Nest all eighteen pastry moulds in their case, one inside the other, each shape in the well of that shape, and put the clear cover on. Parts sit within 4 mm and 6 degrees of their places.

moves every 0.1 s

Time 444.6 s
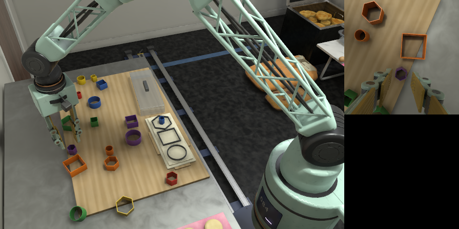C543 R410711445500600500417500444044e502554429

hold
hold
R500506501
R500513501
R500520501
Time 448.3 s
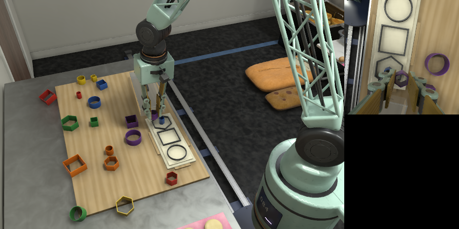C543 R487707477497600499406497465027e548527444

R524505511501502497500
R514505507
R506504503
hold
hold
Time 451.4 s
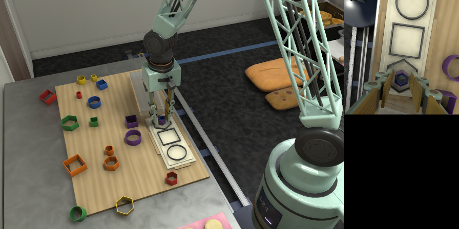C543 R492716479500600500406500467037e545530449

R504480475500505500500
R507484458500508500500
R509490448500510500500
R509496445500510499500
R509499443499510499500
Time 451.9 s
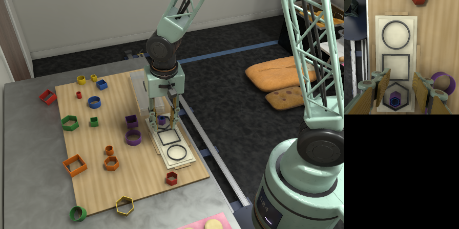C543 R495709458500600502402500481052e552523434

R509500443498510500500
R511501444497511500500
R510501443497511500500
R510501444497510500500
R510502446497509499500
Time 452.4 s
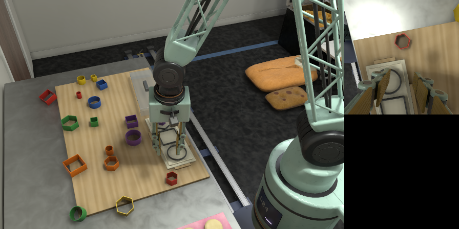C543 R498709432499600503400499498052e555521418

R508503454496508499500
R506504464496506500500
R504505477496504500500
R502505487
R501503495
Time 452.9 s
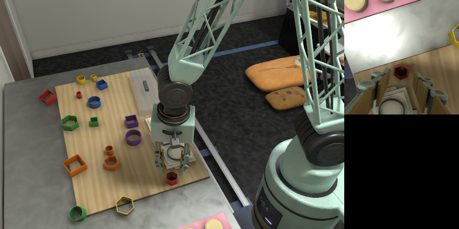C543 R500711412500600502400499509052e554521410

hold
hold
R500506500
R500513500
R499520500
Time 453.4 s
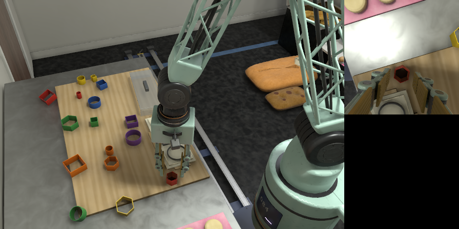C543 R501713412500600500400500509052e551522411

R500521500
R500517500
R500511500
hold
hold
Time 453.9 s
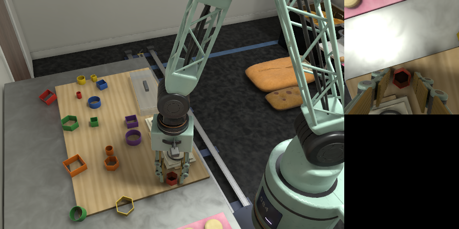C543 R501721412500600500400500509052e542526411

hold
R499500500500500500476
hold
hold
hold
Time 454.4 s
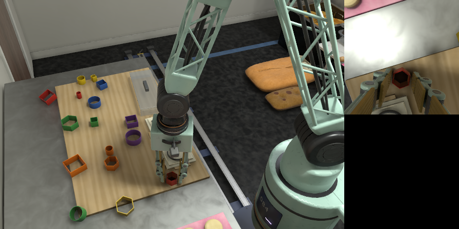C543 R500721412500600500400500509038e542526411

hold
hold
hold
hold
R500492500
R500483501
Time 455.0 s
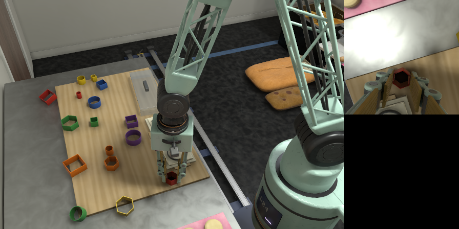C543 R500721412500600500400500509035e543525411

R500472509500497500500
R497469520500495500500
R495474535500493499500
R492486545501492499500
R491495552502491499500
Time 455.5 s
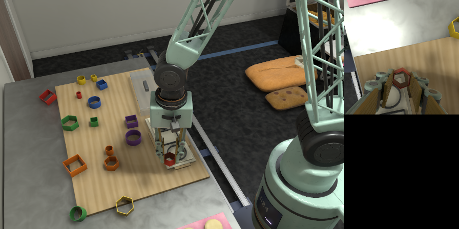C543 R499707425500600498400500499035e557520418

R492498553502491500500
R492500554503491500500
R492501554504491500500
R492501553504491500500
R492501553503491500500
